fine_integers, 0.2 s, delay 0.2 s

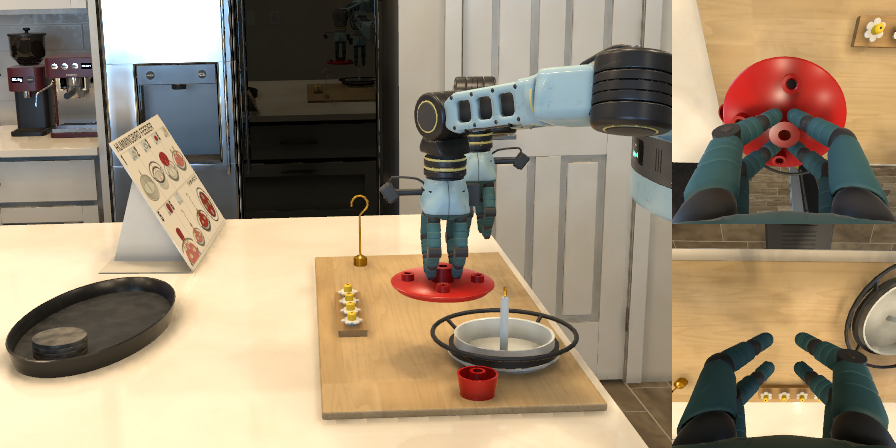R 380 -100 154, 0 0 -100, -1 100 0, 22, tips 19 -19 131, 19 19 131, -19 19 131, -19 -19 131. L 468 154 160, 1 0 -100, 1 -100 0, 4, tips 19 11 130, 19 -10 130, -19 -9 130, -19 10 130. Base. Camera 664 1528 567, -3 -97 -24, -100 4 -2
38012,-10000,15391,205,-31398,-68,2174,1857,-1870,13138,1857,1924,13089,-1857,1906,13100,-1857,-1892,13140,46755,15364,15984,31396,159,222,397,1889,1064,12963,1857,-953,13020,-1857,-934,12977,-1857,1015,12999,0,0,0

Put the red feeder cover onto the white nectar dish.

38031,-10025,15384,205,-31407,-58,2170,1857,-1823,13136,1857,1847,13079,-1857,1891,13093,-1857,-1901,13135,37625,13047,17613,31416,22,-9,0,1810,460,12738,1857,235,12424,-1857,158,12476,-1857,-199,12389,-10,8,1
